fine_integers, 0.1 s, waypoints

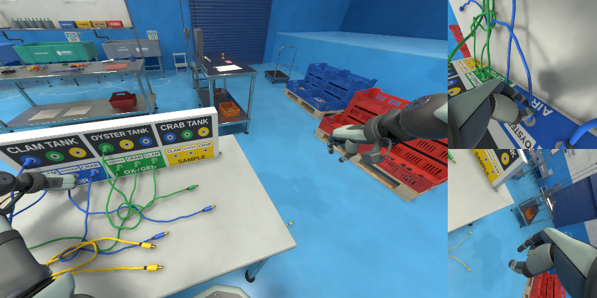R 476 -270 1078, 8 -19 -98, 91 42 -1, 11, tips 13 22 104, 13 56 105, 5 36 62, -8 34 55. L 415 648 879, 52 55 -65, -37 84 40, 0, tips 12 -29 104, 14 -47 106, 6 -36 58, -8 -34 51. Base. Head 7 41. Camera 137 11 1369, 74 9 -66, 12 -99 0
47599,-27034,107788,15917,25026,-1734,1120,1286,2243,10416,1294,5609,10523,516,3637,6229,-836,3392,5534,41510,64835,87906,-2963,23650,6915,0,1215,-2933,10434,1407,-4695,10553,565,-3623,5766,-812,-3391,5142,0,0,0,1156,7230

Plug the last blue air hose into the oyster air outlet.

47497,-27032,107730,15891,24944,-1770,1138,1277,2173,10372,1244,5774,10478,510,3653,6281,-838,3391,5544,41351,64814,87916,-2996,23640,6990,358,1221,-2567,10437,1217,-5288,10498,563,-3649,6118,-814,-3332,5413,35,10,-8,1156,7230
